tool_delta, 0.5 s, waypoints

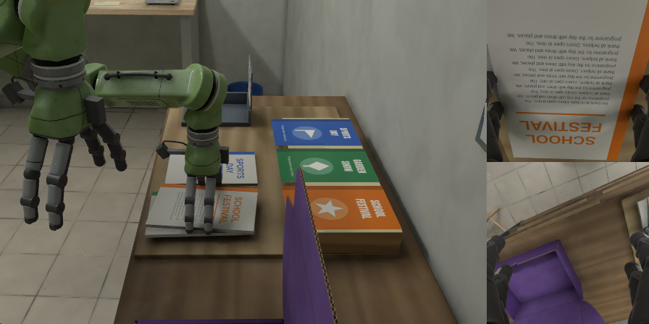R -215 378 578, 0 100 0, 34 0 94, 126, tips 18 -74 147, 18 74 147, -18 74 147, -18 -74 147. L -70 602 856, 0 100 -1, 7 1 100, 126, tips 18 80 143, 18 -80 143, -18 -80 143, -18 80 144. Base. Camera 644, 1 50 86, 100 -2 0

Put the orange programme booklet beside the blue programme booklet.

R501501500 L504550480498500499500t500493503i500517506m500518506r500482506 B499501500
